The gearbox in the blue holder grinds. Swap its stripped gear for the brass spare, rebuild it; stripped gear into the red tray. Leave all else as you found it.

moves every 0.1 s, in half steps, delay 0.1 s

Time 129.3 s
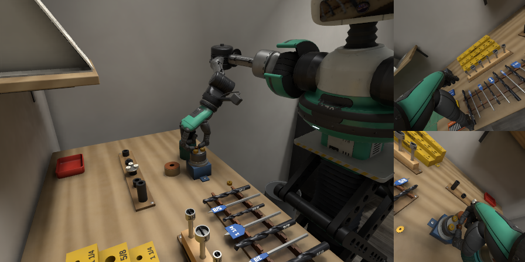C521 R492577409500600500410500456004t518532606i518558607m506543573r490540565l479539559e522514504 L558534294499600501590500544096t515512623i521394624m504394625r487393622l472396602e663507294

Ri501497499m500500497r500500497l501501498
Rm500500497r500500497l501501498
Rm500500497l500501498
hold
R500498500m500501498r500501499l500500499
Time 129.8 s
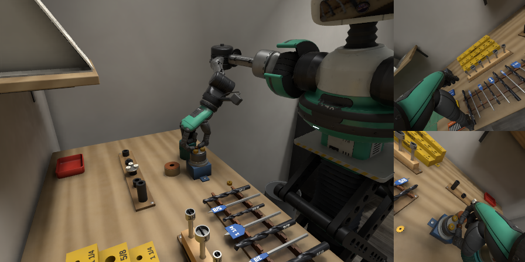C521 R492577409500600500410500456002t518534606i519558607m506544568r490540561l479540555e522514504 L558534294499600501590500544096t515512623i521394624m504394625r487393622l472396602e663507294

R500492500
R500482500
R500470500
R496462500498502500500
R468466506498512500500
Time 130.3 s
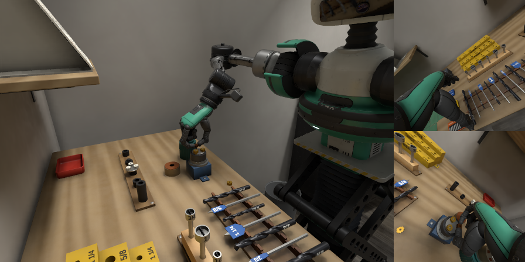C521 R492574409500600500410500456003t518534606i519558607m506545566r490541560l479540554e523513505 L558534294499600501590500544096t515512623i521394624m504394625r487393622l472396602e663507294

R437478515496524498500
R411492519494534496500e491488487
R397504522494538496500
R392510524494540498500
R392514524494542500500
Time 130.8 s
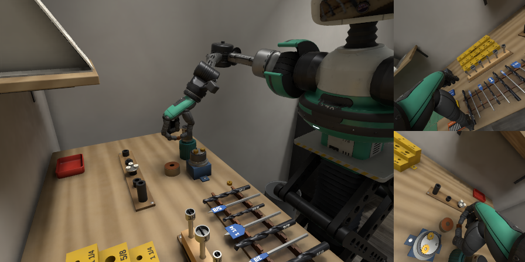C521 R476569412502600496403500475003t518534606i519558607m506545566r490541560l479540554e522511503 L558534294499600501590500544096t515512623i521394624m504394625r487393622l472396602e663507294

R394516524492542501500
R394518524492542501500e473496462
R394520524492542503500e471494458
R393518522492542505500e470494452
R394522524494542502500
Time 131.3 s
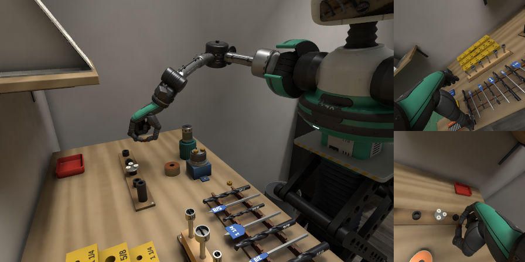C521 R448573418500599489401501511003t518534606i519558607m506545566r490541560l479540554e515510494 L558534294499600501590500544096t515512623i521394624m504394625r487393622l472396602e663507294

R394524524494542502500
R395526522492542505500
R397526522492540507500
R407528519494536506500
R419528516496532504500
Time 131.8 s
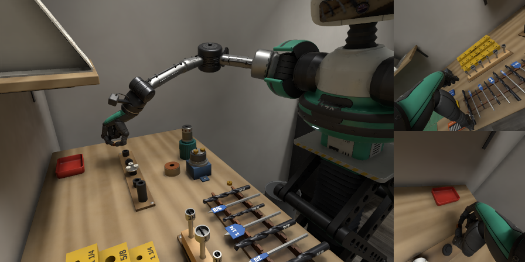C521 R422579424493598484411501545003t518534606i519558607m506545566r490541560l479540554e507513479 L558534294499600501590500544096t515512623i521394624m504394625r487393622l472396602e663508294

R441528513496526504500
R462524507498518504500
R484516503500510502500
Re499500488
R500500502
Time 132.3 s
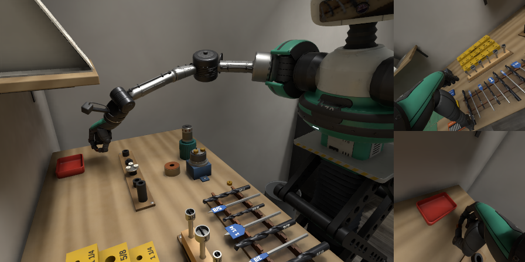C521 R408585426488598484421500562003t518534606i519558607m506545566r490541560l479540554e503519466 L558534294499600501590500544096t515512623i521394624m504394625r487393622l472396602e663508294

R500498500500500502500
hold
hold
hold
B502500500
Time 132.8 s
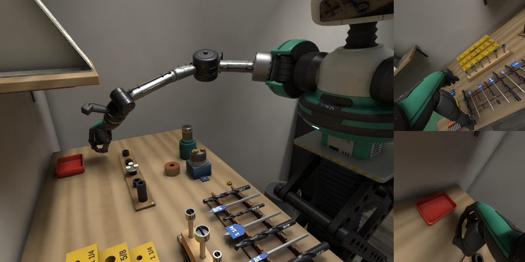C521 R408585427487598484422500562003t518534606i519558607m506545566r490541560l479540554e503518466 L558534294500600501590500544096t515512623i521394624m504394625r487393622l472396602e663507294

B509500500
B518500500
B528500501
R494506496500500498500 B533500501
B536500501
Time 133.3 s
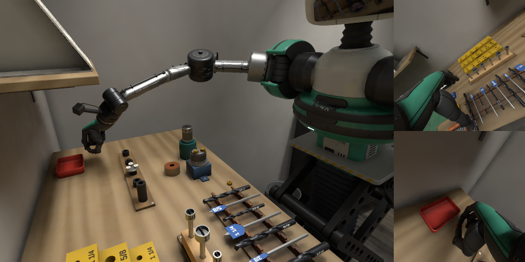C521 R401585423487598484422500562003t518534606i519558607m506545566r490541560l479540554e498518463 L552534291499600500590501544096t515512623i521394624m504394625r487393622l472396602e657507292

B533500500
R502496502 B529500500
B520500500
B511500501
hold
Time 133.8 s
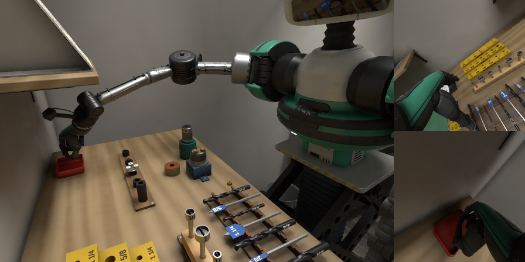C521 R387586416488598484422500562003t518534606i519558607m506545566r490541560l479540554e484518456 L538535284500600501590500544096t515512623i521394624m504394625r487393622l472396602e643507285

hold
hold
hold
hold
hold
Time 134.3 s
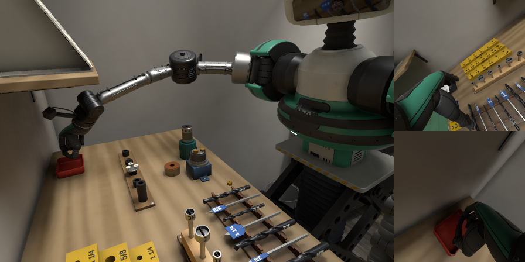C521 R388585416487598484422500562003t518534606i519558607m506545566r490541560l479540554e483518455 L539534284499600501590500544096t515512623i521394624m504394625r487393622l472396602e643507285

hold
hold
R500510506
R497526508
R497538508
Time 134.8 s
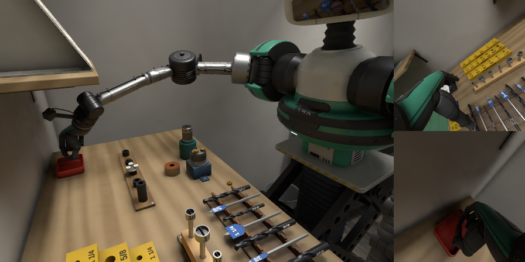C521 R388586417487598484422500562003t518534606i519558607m506545566r490541560l479540554e483519455 L538534284499600501590500544096t515512623i521394624m504394625r487393622l472396602e643507285

R498538502
R500530500
R500520498t499501500r500501499
R500510500t500501500i500499500r500500499
Rt500499500i500501500r500499500
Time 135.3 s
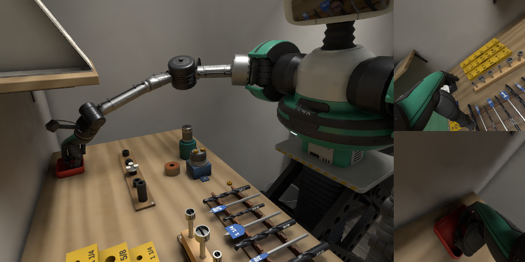C521 R387594417487598484422500562003t518534606i519558607m506545566r490542559l479540554e483523454 L538534284499600501590500544096t515512623i521394624m504394625r487393622l472396602e643507285

Rt500499500r500500501
Rt500498500i500502500
Rt500497500i500503500
hold
Rt500499500i499502500m500499504r500500502l500500502
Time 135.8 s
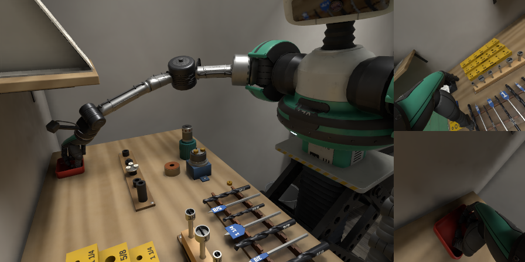C521 R387594417487598484422500562007t518531606i519561608m506545566r490541560l479540554e483523454 L538534284499600501590500544096t515512623i521394624m504394625r487393622l472396602e643507285

Rm500499505
Ri499501500m500500506
Rm500500504r500500502l500500502
hold
Rm500500502r499500502l500500502
Rr499500502
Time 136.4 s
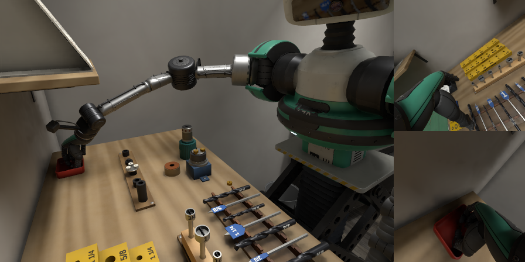C521 R387594417487598484422500562008t518530606i518564608m506543574r490541563l478540557e483523454 L538534284499600501590500544096t515512623i521394624m504394625r487393622l472396602e643507285

R502494500
R502484500l500499501
R500472500r500499501
R500464500l501499501
R500462500
R500466500
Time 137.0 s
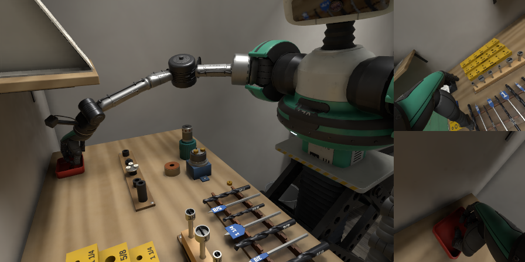C521 R387590417487598484422500562008t518530606i518564608m506544574r490541566l478539559e483521455 L538534284499600501590500544096t515512623i521394624m504394625r487393622l472396602e643507285

R500478500
R502490500
hold
hold
hold
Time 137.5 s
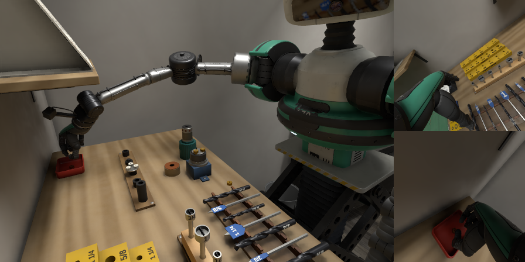C521 R387585417487598484422500562008t518530606i518564608m506544574r490540566l479539559e483519456 L538534284499600501590500544096t515512623i521394624m504394625r487393622l472396602e643507285

B496500500
B483500500
B467500500
B453500500
R513486507 B449500500
B453500500
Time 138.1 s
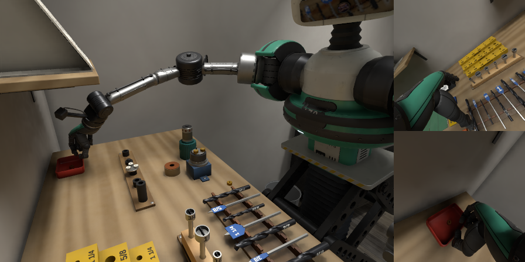C521 R396586422488598484422500562008t518530606i518564608m506544574r490540566l479539559e493519461 L547535288500600501590499544096t515512623i521394624m504394625r487393622l472396602e653508290

B467500500
B485500500
hold
hold
hold
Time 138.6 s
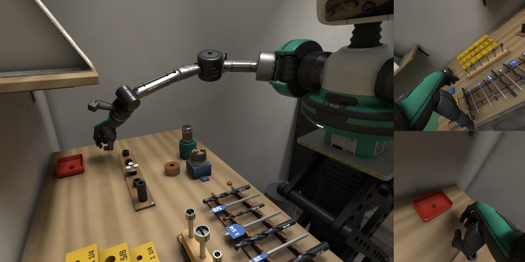C521 R411584429487598483422500562008t518530606i518564608m506544574r490540566l479539559e506519467 L562534296499600500590501544096t515512623i521394624m504394625r487393622l472396602e666507296

hold
hold
hold
hold
hold
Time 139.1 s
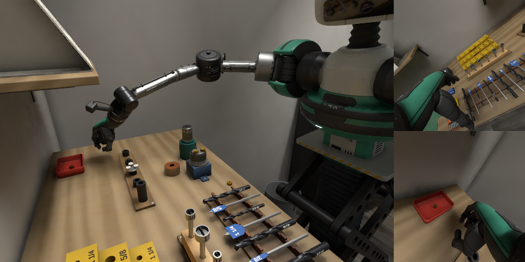C521 R410584429487598484422500562008t518530606i518564608m506544574r490540566l479539559e506519467 L561534295499600501590500544096t515512623i521394624m504394625r487393622l472396602e665507296

hold
hold
R516486497500498500500t500497500i500503500
R531474490502494500500
R556464478504490498500
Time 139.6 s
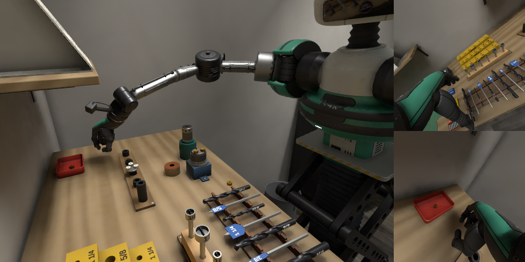C521 R411584428487598484421500562009t518530606i518564608m506544574r490540566l479539559e506519468 L561534295499600501590500544096t515512623i521394624m504394625r487393622l472396602e665507296

R580464470504488496500
R598464465504486496500
R605466462504484496500e517472545
R607470460506484496500e517472535
R607474462506484496500
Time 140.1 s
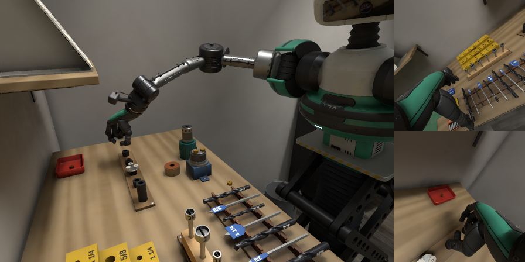C521 R430575421490598485415500553013t518527606i518566608m506544574r490540566l479539559e509512480 L561534295500600501590500544096t515512623i521394624m504394625r487393622l472396602e665508296

R607476460506484496500
R609478460506484496500
R611482459506484496500
R611484459506484496500e504484500
R611488459506486496500e501478492
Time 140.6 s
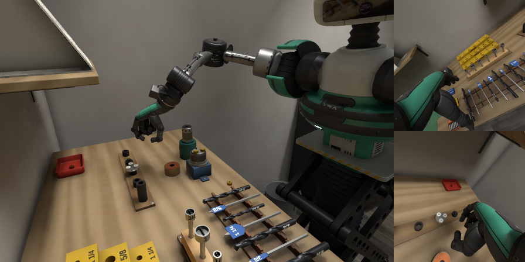C521 R458570411494599489409499541013t518527606i518566608m506544574r490540566l479539559e512508485 L561534295499600501590500544096t515512623i521394624m504394625r487393622l472396602e665508296

R611490457506486496500
R611498457506484496500
R611500457506484496500
R611508459506484496500
R609516460506484498500e486486445
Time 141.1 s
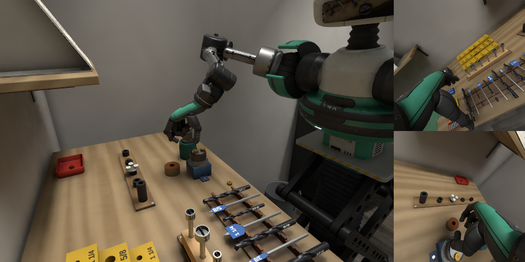C521 R485568400497600493404499529013t518527606i518566608m506544574r490540566l479539559e511504481 L561534295500600501590500544096t515512623i521394624m504394625r487393622l472396602e665508296

R605528460506484498500e485490433
R601540462506484498500e484498425
R586562467506486498500e482514423
R566572475504486498500e487526431
R541568485504488498500e490526451
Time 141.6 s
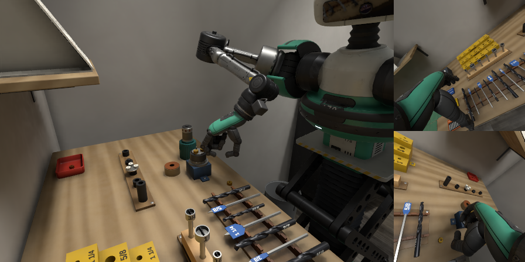C521 R511576391499600498401499516013t518527606i518566608m506544574r490540566l479539559e508503464 L561535295500600501590500544096t515512623i521394624m504394625r487393622l472396602e665508296

R520552494502492498500
R506530500
R502512500500498500500
hold
hold
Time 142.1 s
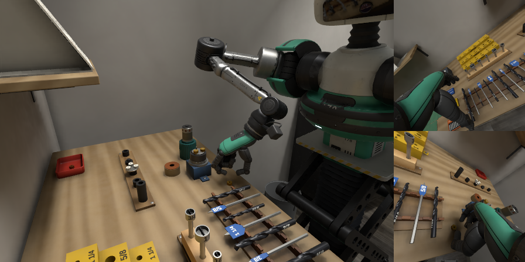C521 R517588389500600500400500510013t518527606i518566608m506544574r490540566l479539559e506508456 L561534295499600501590500544096t515512623i521394624m504394625r487393622l472396602e665507296

hold
hold
R496512502
R492526505
R492536505
R496538502
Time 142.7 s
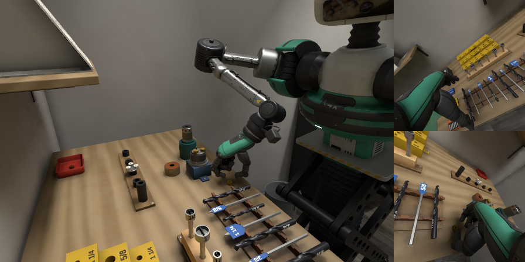C521 R516591389500600500400500509013t518527606i518566608m506544574r490540566l479539559e506509457 L561534295499600501590500544096t515512623i521394624m504394625r487393622l472396602e665507296

R500532500
R500522500
R500510500
hold
Ri499501501
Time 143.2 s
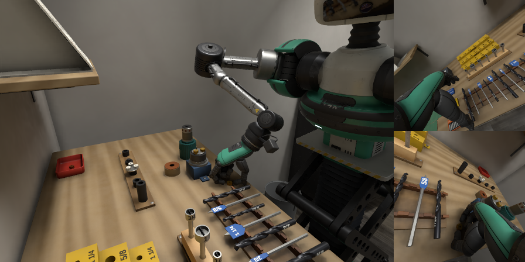C521 R515596389499600500400499509013t518527606i518566607m506544574r490540566l479539559e505513455 L561534295499600501590500544096t515512623i521394624m504394625r487393622l472396602e665507296

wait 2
R500502502
R500500502t500502500i500498501
Rt500505500i500496501
hold
Ri501495500
Rt500502500i501495500
hold
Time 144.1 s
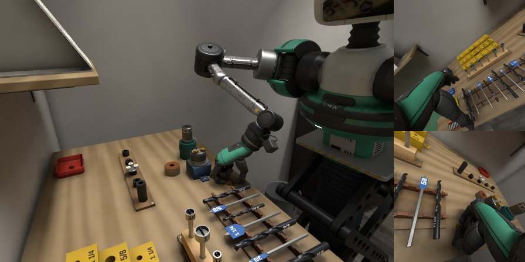C521 R515596390499600500400499509006t518532606i518562607m506544574r490540566l479539559e505513456 L561534295499600501590500544096t515512623i521394624m504394625r487393622l472396602e665507296

Rt500502500i500496500
Rt500499500i500499500
Rt500501499i500498499m500500497r500500498l500500498
Rr500500497
Rt500503499i500497500m500500497l501500497
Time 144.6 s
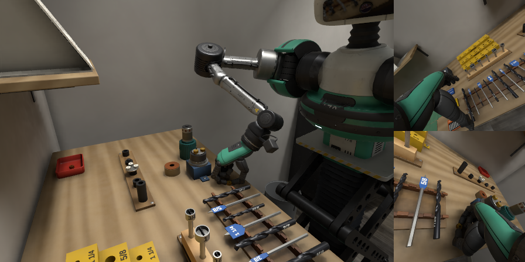C521 R515596390499600500400499509004t517532606i518559607m506544574r490540565l479539559e505513456 L561534295499600501590500544096t515512623i521394624m504394625r487393622l472396602e665507296

Ri500497500m500500497r500500497
Rm500500497r500500497l501501498
Rt501503499m500500497l500501498
R502496500i501497499m500500497r500501498
R502486500
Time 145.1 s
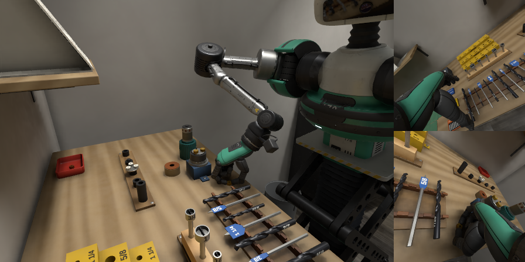C521 R515596390499600500400499509003t518533606i518558608m507544569r490540561l479540555e505513456 L561534295499600501590500544096t515512623i521394624m504394625r487393622l472396602e665507296

R500470500e503478508
R498452500500496500500e505468516
R492434507500486500500e509460541
R481418515500476500500e516458575 Le498500500
R466410529500468500500e526462604
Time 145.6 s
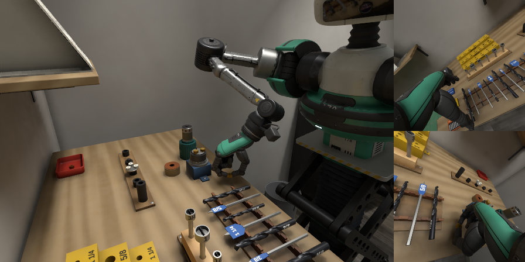C521 R515587390500600500400500506002t518534606i519558608m507544566r490541560l479540554e506507459 L561535295500600501590500544096t515512623i521394624m504394625r487393622l472396602e665507296

R453414540500464498500e538476626
R442422549500462500500e548492637
R434432555500462500500
R432452555500464500500
R432476553500468500500
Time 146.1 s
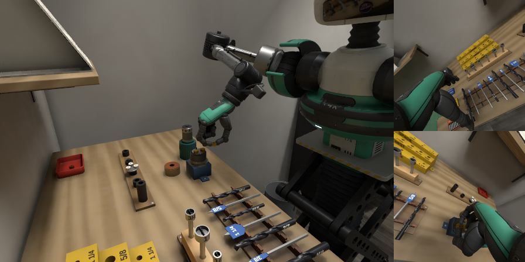C521 R503567400500600500403500475002t518534606i519558608m507544566r490541560l479540554e516503490 L561534295499600501590500544096t515512623i521394624m504394625r487393622l472396602e666507296

R447502542500474500500
R468522527500480502500
R487526511500488502500
R498516502502494500500
R500502500
